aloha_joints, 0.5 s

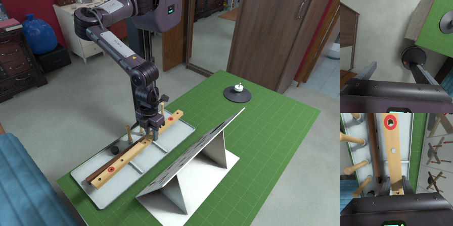R joints 94 93 -116 87 -66 -1 3, 353 -582 104, 5 -4 -100, 99 -15 5, 29. L joints 14 120 -3 123 -83 31 120, 338 403 361, 0 0 -100, 0 -100 0, 110. Torso joints 860. Base. Camera 711 -1062 761, -37 65 -67, 87 49 0
[0.241, 2.098, -0.044, 2.145, -1.457, 0.547, 2.099, 1.00, 1.646, 1.620, -2.019, 1.521, -1.147, -0.017, 0.053, 0.27, 0.860, 0.000, 0.000, 0.000]

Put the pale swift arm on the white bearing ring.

[0.238, 2.098, -0.043, 2.144, -1.456, 0.547, 2.099, 1.00, 1.683, 1.775, -1.893, 1.863, -1.174, -0.200, -0.106, 0.00, 0.861, 0.000, 0.000, 0.000]
